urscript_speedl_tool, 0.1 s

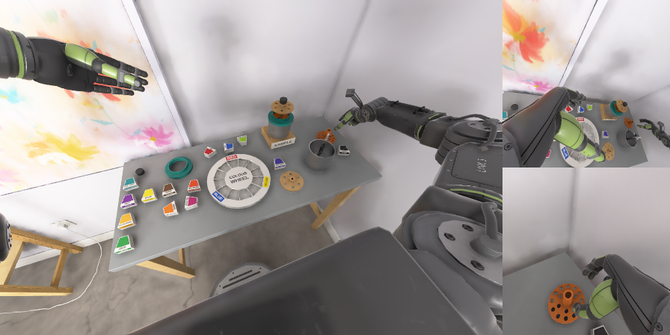R 420 507 645, -31 91 26, 62 -1 78, 56, tips 15 11 124, 24 82 125, 6 82 125, -10 40 66, -21 39 60. L -231 162 352, 85 48 22, 40 -31 -86, 96, tips 15 12 123, 21 -106 124, 4 -106 125, -13 -107 122, -28 -104 102. Base. Camera 607, 0 80 60, 100 0 0

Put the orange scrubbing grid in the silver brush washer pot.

speedl(in_tool([0.000, -0.007, 0.013, 0.00, 0.00, 0.00]), a=5) # right
rq_move(123) # right
set_thumb([-0.001, 0.061, 0.000]) # right
set_index([0.000, -0.052, 0.000]) # right
set_middle([0.000, -0.052, 0.000]) # right
set_ring([0.000, 0.000, 0.000]) # right
set_little([0.000, 0.000, 0.000]) # right
speedl(in_tool([0.000, 0.000, 0.000, 0.00, 0.00, 0.00]), a=5) # left
rq_move(0) # left
set_thumb([0.000, 0.000, 0.000]) # left
set_index([0.000, 0.000, 0.000]) # left
set_middle([0.000, 0.000, 0.000]) # left
set_ring([0.000, 0.000, 0.000]) # left
set_little([0.000, 0.000, 0.000]) # left
set_base([0.000, 0.000, 0.00])
